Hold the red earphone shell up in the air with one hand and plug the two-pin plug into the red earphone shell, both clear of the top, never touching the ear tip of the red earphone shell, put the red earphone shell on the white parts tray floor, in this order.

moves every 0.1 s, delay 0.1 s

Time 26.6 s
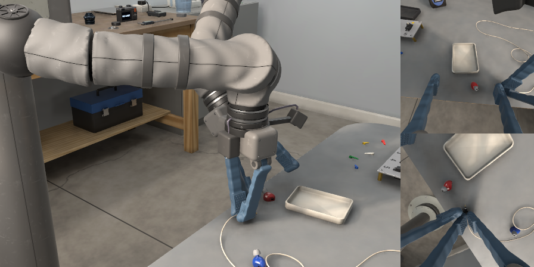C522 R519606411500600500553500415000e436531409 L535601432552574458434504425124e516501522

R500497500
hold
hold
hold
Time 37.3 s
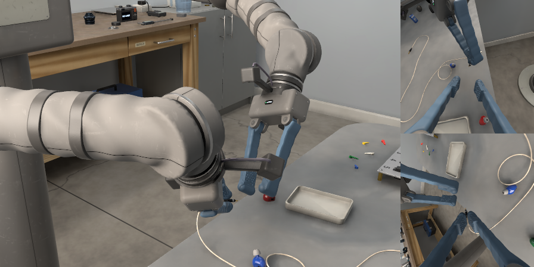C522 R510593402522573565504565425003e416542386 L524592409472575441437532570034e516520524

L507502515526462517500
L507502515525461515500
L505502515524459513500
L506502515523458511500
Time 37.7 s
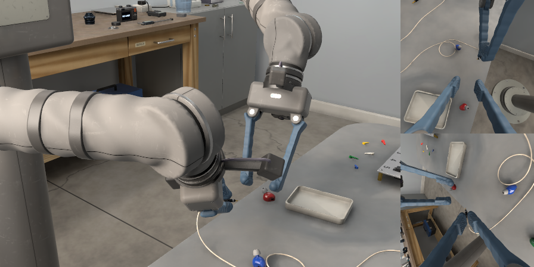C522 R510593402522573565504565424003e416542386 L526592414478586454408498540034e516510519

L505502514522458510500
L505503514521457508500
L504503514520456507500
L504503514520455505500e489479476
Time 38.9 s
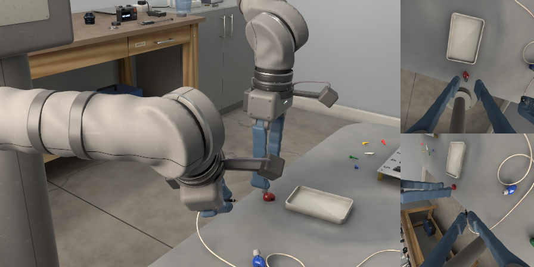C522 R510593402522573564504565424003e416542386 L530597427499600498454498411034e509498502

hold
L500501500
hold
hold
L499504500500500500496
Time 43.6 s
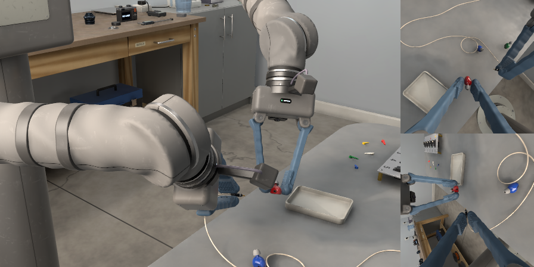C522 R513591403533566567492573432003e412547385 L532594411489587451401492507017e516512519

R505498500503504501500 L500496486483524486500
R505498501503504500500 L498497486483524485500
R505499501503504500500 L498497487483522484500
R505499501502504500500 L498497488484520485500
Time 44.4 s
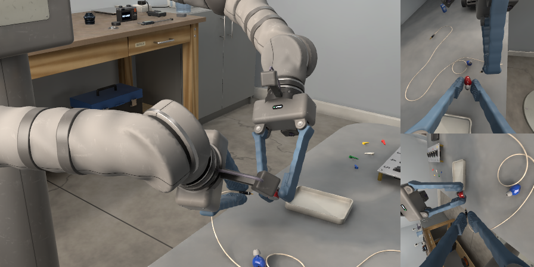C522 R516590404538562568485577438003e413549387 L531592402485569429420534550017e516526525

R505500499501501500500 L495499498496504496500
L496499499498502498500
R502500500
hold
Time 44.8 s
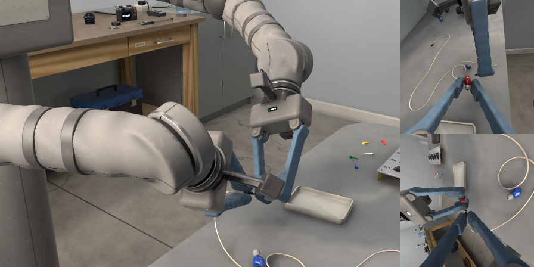C522 R518589403539561569484578439003e414548388 L529591401484565426426542553017e515528527

hold
hold
R501500500499501500500
R502500500498501499500
R503500499498502499500
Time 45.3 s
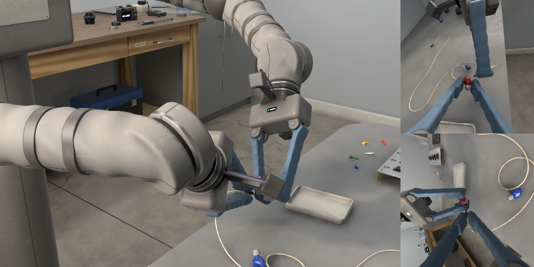C522 R518589403539561569484578439003e414548388 L529591401484565426426542553017e515529527

R503501499
hold
hold
hold
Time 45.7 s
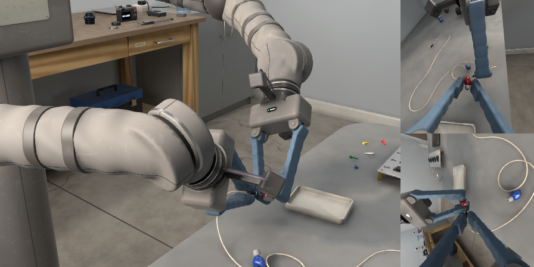C522 R519590403541562567484577438003e414548388 L529591401484565426426542553017e515529527

R502500499
R503500499
hold
R503500500
hold
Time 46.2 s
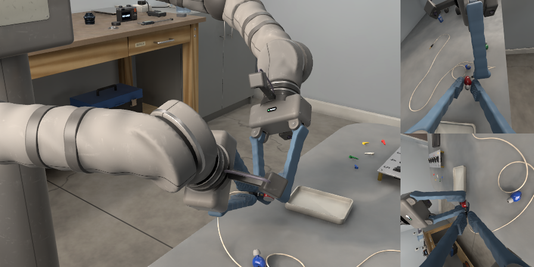C522 R520590403541562567484577438003e415548388 L529591401484565426426542553017e515529527

hold
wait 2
R501500499
R502499499
R503499499
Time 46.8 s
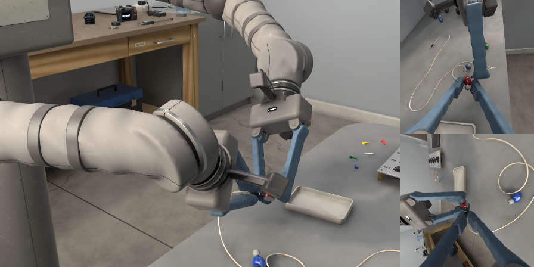C522 R520590403541562567484577438003e415547389 L529591401484565426426542553017e515529527

R504499499
R504499499
R504499499
hold
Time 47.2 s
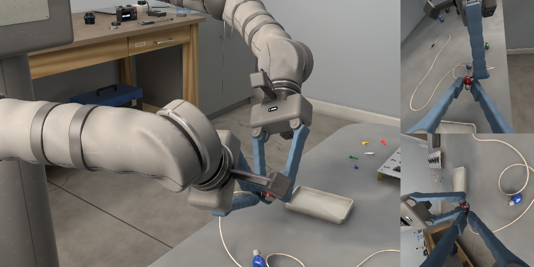C522 R521589403541562567484577438003e417546389 L530591401484565426426542553017e515529527

hold
hold
R504499500
R505498500
R507498499
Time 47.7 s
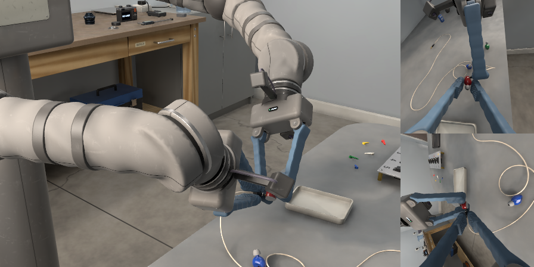C522 R522589403541562567484577438003e417545389 L530591401485565426426542552017e515529527

R507498499
hold
hold
hold
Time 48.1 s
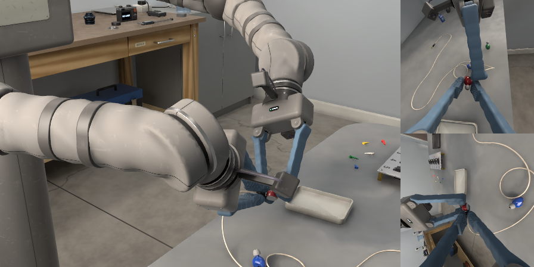C522 R523589402540562567484577438003e419543390 L530591401485565426426542552017e515528527

R501499499
R499500500
R497501500
R496502500
R496502500
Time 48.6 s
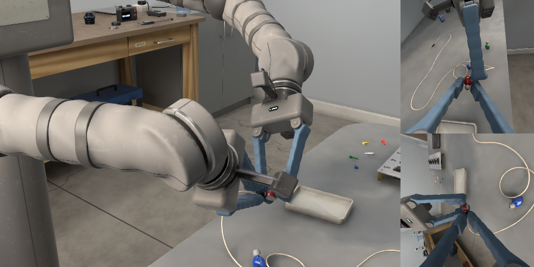C522 R522589403541562567484577438003e418545390 L530591401485565426426542552017e515529527

R497501500
hold
hold
hold
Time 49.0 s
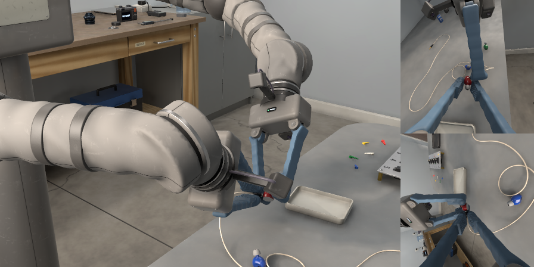C522 R521590403541562567484577438003e417546389 L529591401484565426426542553017e515529526

R500500500
R501500500500500500514
hold
hold
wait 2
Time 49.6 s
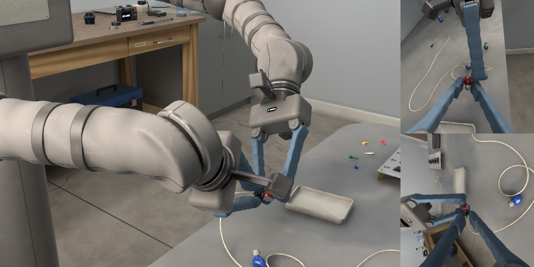C522 R521590403541562567484577438018e417546389 L529591401484565426426542553017e515529527

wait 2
R497497498
R493494494
R485489487499500501500 L500496497
R477484481498500501500 L501491494
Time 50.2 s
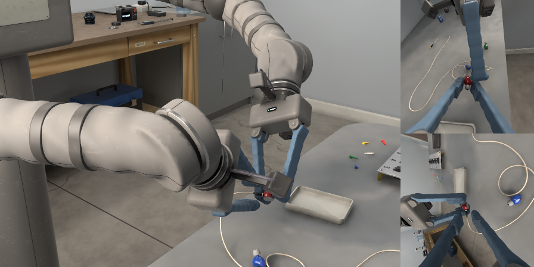C522 R521589402541562567484577438020e416546388 L529591401484565426426542553017e515529527

R468479475496500502500 L503480488
R461477471494500504500 L506470483501500500500
R457477470493499505500e466494472 L510460478502500499500
R456478469492499506500e467491473 L513454476504499499500
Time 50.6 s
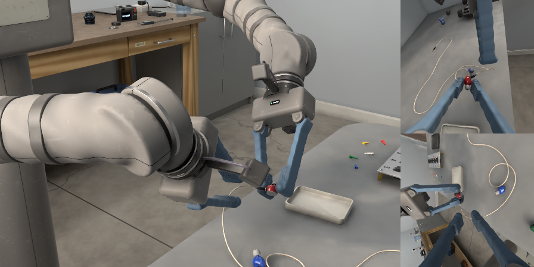C522 R511583394540566564482574435020e407546380 L530586398484565426426542553017e515526524

R454479469490499506500 L518452475505498498500
R454480469489499507500 L522451476507497497500
R456483472489499507500 L528454479511497496500
R461486476490500507500 L535457484514495494500
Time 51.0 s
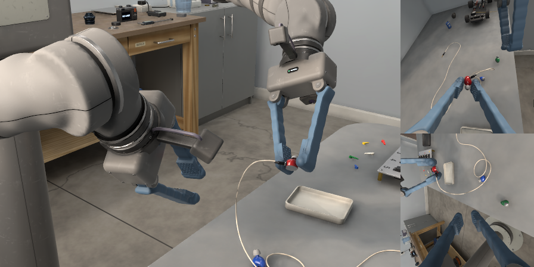C522 R496575384535575556477564427020e395543371 L535570390486569429426540554017e514515513

R470490482493500506500 L542468494517491490500
R479493487495500504500 L547479505518486486500
L547498518519485485500
R495498497 L542514527519485486500
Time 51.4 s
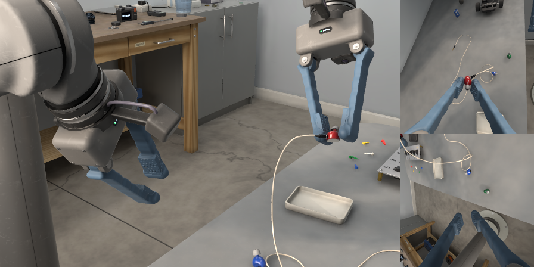C522 R485571377530583548473555421020e387538365 L548559386498581442425537555017e506503495

L533529533518488489500
L525537536517490492500
L516543538516492496500
L508546538516494499500
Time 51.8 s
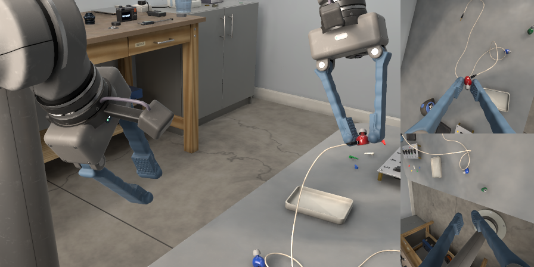C522 R484571376529583547473555421020e386538365 L560565396517590461422537551017e502502491

L502547537515495501500
L496547536514496503500
L491547535513497505500
L488546534512497506500
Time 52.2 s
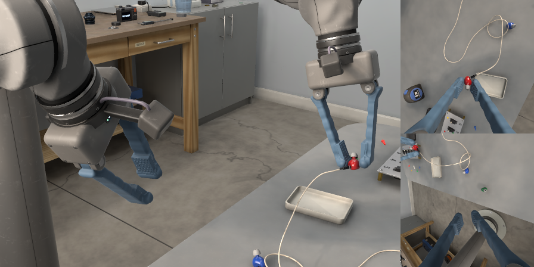C522 R484571376529583547473555421020e386538365 L562581409519596478419528551017e503506491

L487541530511498507500
L487533524509499506500
L489523517
L491515511503499502500
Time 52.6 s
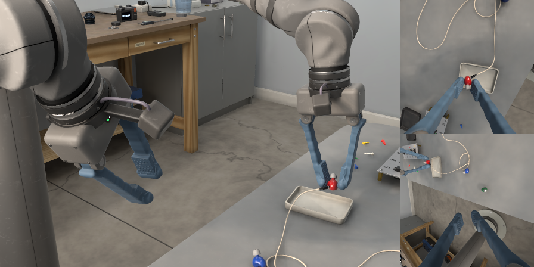C522 R484571376529583547473555421020e386538365 L558595419512599491416515552017e503512491

L495508506
L497504502500500501500
hold
L500500500
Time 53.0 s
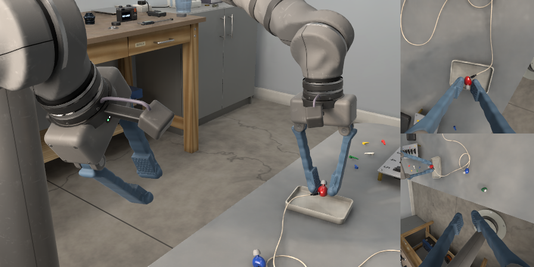C522 R484571376529583547473555421020e386538365 L556599422511599494415512552017e504513493

hold
hold
L500502500
L500505500
L499509500
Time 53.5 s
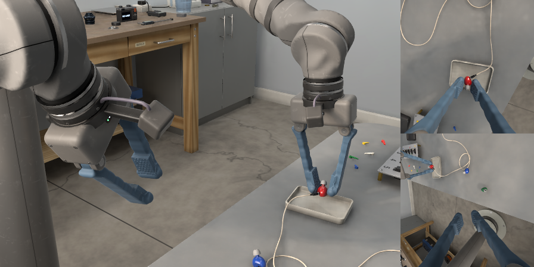C522 R484571376529583547473555421020e386538365 L556599422510599493415512552017e504513493

L499511500
L499511500
L500510500
L500507499
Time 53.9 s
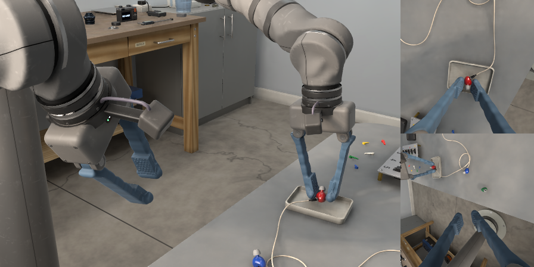C522 R484571376529583547473555421020e386538365 L556603422510599493415512552017e504515493

L500505499500500500513
hold
hold
hold
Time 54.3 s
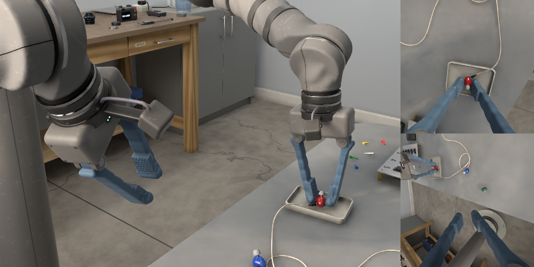C522 R484571376529583547473555421020e386537365 L556605422510599493415512552017e503517492

hold
hold
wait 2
L500498501
L499492501
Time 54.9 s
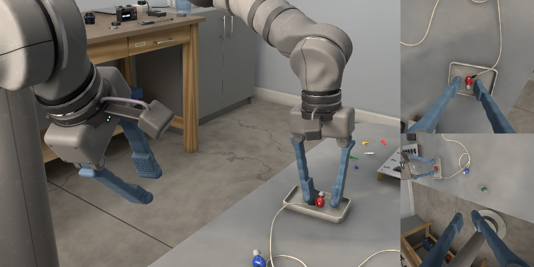C522 R484571376529583547473555421020e386538365 L556604422510599493415512552029e503517492

L499482501
L498472501500500500511
L497463502
L496459503
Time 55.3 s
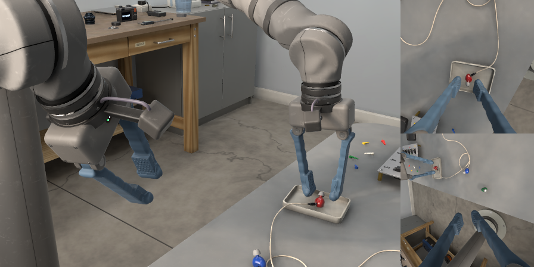C522 R484571376529583547473555421020e386538365 L555600422510599493416512552030e505513494

L495464503
L496474502
L497486502
L499494501
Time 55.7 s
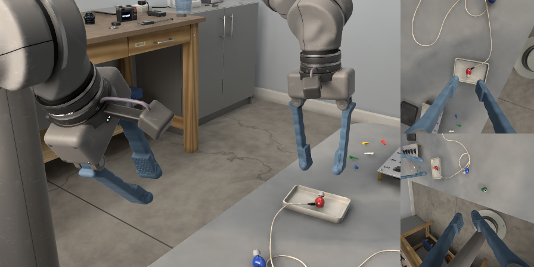C522 R484571376529583547473555421020e386538365 L554588423511599493416512552041e507504498

hold
hold
hold
hold
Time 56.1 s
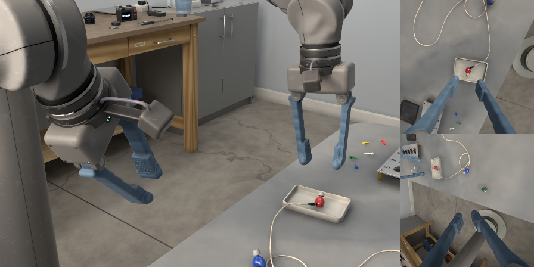C522 R484571376529583547473555421020e386538365 L554586423510599494415512552041e507503498

hold
hold
hold
hold
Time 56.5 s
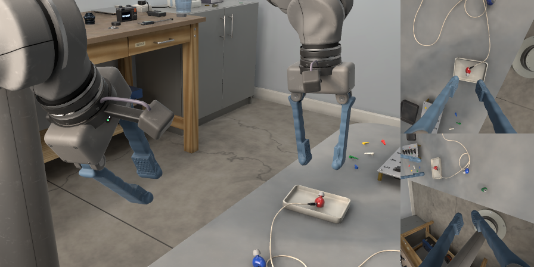C522 R484571376529583547473555421020e386538365 L554586423510599494415512552041e507503498

hold
hold
hold
hold
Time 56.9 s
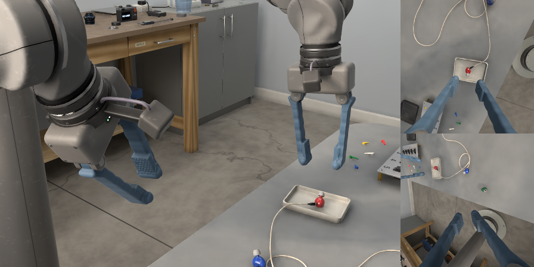C522 R484571376529583547473555421020e386538365 L554586423510599494415512552041e507503498

done
